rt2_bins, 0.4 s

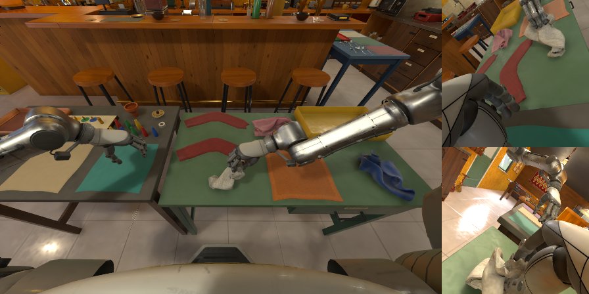R 441 -63 895, -3 34 -94, -9 93 35, 5, tips 17 43 134, 25 63 134, 6 65 135, -11 60 131. L 461 343 940, 0 0 -100, -50 87 0, 69, tips 12 -8 134, 25 -94 135, 7 -93 135, -11 -94 131. Base. Head 0 50. Camera 130 2 1398, 64 0 -77, 0 -100 0

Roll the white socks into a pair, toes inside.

0 128 113 104 118 127 128 255 128 128 128 128 128 128 128 128 128 128 128 128 128 128 128 128 128 128 85 128 128 128 128 128 128 128 128 128 128 128 128 128 128 128 128 128
